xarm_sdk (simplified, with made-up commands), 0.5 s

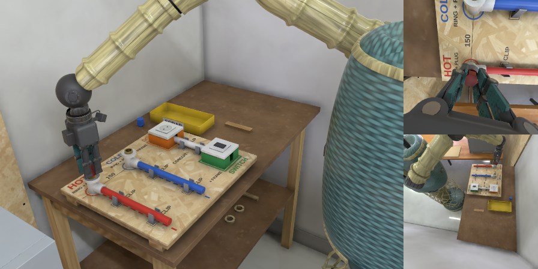R 781 229 119, 0 0 -100, -96 27 0, 21. Base. Camera 10 809 739, 48 -72 -50, -84 -54 -3
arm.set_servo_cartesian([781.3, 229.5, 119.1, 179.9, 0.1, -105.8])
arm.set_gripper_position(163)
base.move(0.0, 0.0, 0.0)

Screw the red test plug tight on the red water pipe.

arm.set_servo_cartesian([781.5, 229.6, 119.8, 179.9, 0.1, -105.8])
arm.set_gripper_position(278)
